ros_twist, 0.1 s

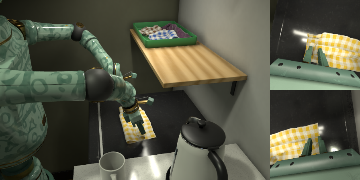R 536 -4 46, 34 0 -94, -1 -100 0, 21. L 519 207 48, 35 0 -94, 0 -100 0, 20. Base. Camera 348 -768 679, 18 86 -48, 98 -21 -1

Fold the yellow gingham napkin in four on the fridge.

right_twist: {linear: {x: 0.022, y: 0.000, z: 0.002}, angular: {x: -0.01, y: -0.08, z: 0.00}}
right_gripper: {position: 0.024}
left_twist: {linear: {x: 0.025, y: -0.009, z: 0.004}, angular: {x: -0.03, y: -0.07, z: 0.00}}
left_gripper: {position: 0.024}
cmd_vel: {linear: {x: 0.000, y: 0.000}, angular: {z: 0.00}}
